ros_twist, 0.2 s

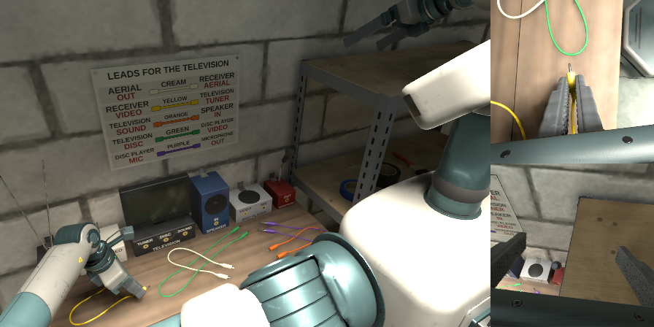R 551 -329 621, 79 14 -59, 7 -99 -14, 128. L 520 362 53, 8 -38 -92, -98 -19 0, 10. Base. Camera -127 425 817, 74 -43 -52, -48 -87 3

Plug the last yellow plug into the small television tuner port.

right_twist: {linear: {x: 0.000, y: 0.000, z: 0.000}, angular: {x: 0.00, y: 0.00, z: 0.00}}
right_gripper: {position: 0.128}
left_twist: {linear: {x: 0.055, y: -0.034, z: 0.029}, angular: {x: -0.03, y: -0.02, z: 0.75}}
left_gripper: {position: 0.000}
cmd_vel: {linear: {x: 0.000, y: 0.000}, angular: {z: 0.00}}
